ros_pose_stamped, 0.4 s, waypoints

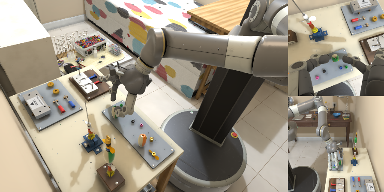R 521 -320 78, 41 -31 -85, -58 -81 2, 36, tips 0 -31 158, 30 122 159, 0 29 160, -30 124 157. Base. Camera 888 0 623, -62 -34 -71, -56 82 9
pose: {position: {x: 0.5211, y: -0.3203, z: 0.0782}, orientation: {x: 0.918, y: -0.292, z: 0.254, w: 0.090}}
gripper: {position: 0.0358}
thumb: {thumb_x: 0.0000, thumb_y: -0.0306, thumb_z: 0.1577}
index: {index_x: 0.0303, index_y: 0.1225, index_z: 0.1590}
middle: {middle_x: 0.0000, middle_y: 0.0285, middle_z: 0.1602}
ring: {ring_x: -0.0303, ring_y: 0.1244, ring_z: 0.1571}
base: {forward: 0.0000, left: 0.0000, turn_left: 0.000}

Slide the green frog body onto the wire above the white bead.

pose: {position: {x: 0.5208, y: -0.3209, z: 0.0447}, orientation: {x: 0.918, y: -0.292, z: 0.253, w: 0.091}}
gripper: {position: 0.0348}
thumb: {thumb_x: 0.0000, thumb_y: -0.0285, thumb_z: 0.1577}
index: {index_x: 0.0303, index_y: 0.1251, index_z: 0.1565}
middle: {middle_x: 0.0000, middle_y: 0.0266, middle_z: 0.1601}
ring: {ring_x: -0.0303, ring_y: 0.1243, ring_z: 0.1572}
